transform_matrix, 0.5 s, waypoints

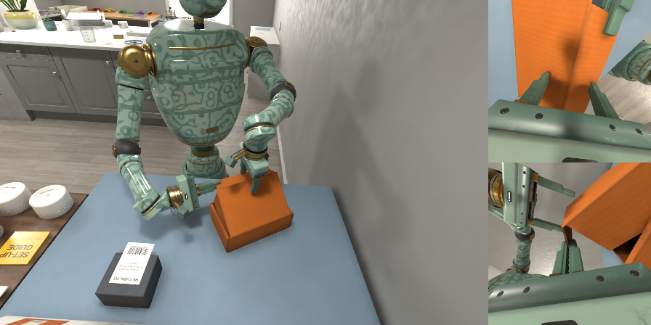R 473 -120 160, 5 100 0, 38 -2 -92, 2. L 515 -28 179, -15 1 -99, -99 6 15, 70. Base. Camera 975 -329 690, -67 41 -63, 48 87 5
right matrix: 0.922 0.383 0.048 0.473 -0.044 -0.020 0.999 -0.120 0.384 -0.923 -0.002 0.160; gripper: 0.002
left matrix: -0.061 -0.987 -0.148 0.515 -0.998 0.059 0.014 -0.028 -0.005 0.149 -0.989 0.179; gripper: 0.070
base: 0.000 0.000 0.000

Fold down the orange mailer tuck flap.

right matrix: 0.921 0.388 0.042 0.472 -0.035 -0.024 0.999 -0.120 0.389 -0.921 -0.008 0.159; gripper: 0.015
left matrix: -0.059 -0.987 -0.147 0.514 -0.998 0.058 0.011 -0.027 -0.003 0.148 -0.989 0.168; gripper: 0.067
